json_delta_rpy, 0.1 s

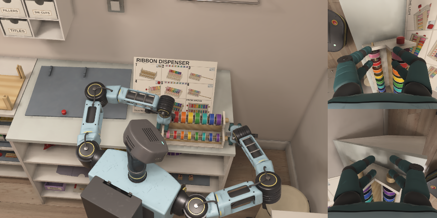R 613 -203 62, 53 25 -81, -73 -34 -59, 30, tips 19 -23 131, 19 23 132, -19 23 132, -19 -22 131. L 462 108 128, 26 16 -95, 91 28 30, 44, tips 19 30 131, 19 -30 131, -19 -30 131, -19 30 131. Base. Camera -501 -384 1544, 57 29 -77, 48 -88 2

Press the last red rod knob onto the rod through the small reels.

{"right": {"grip": 0.26}, "left": {"position": {"x": 1.0, "y": 23.6, "z": 2.0}, "rotation": {"roll": 2.3, "pitch": -0.1, "yaw": -3.2}, "grip": 0.39}}
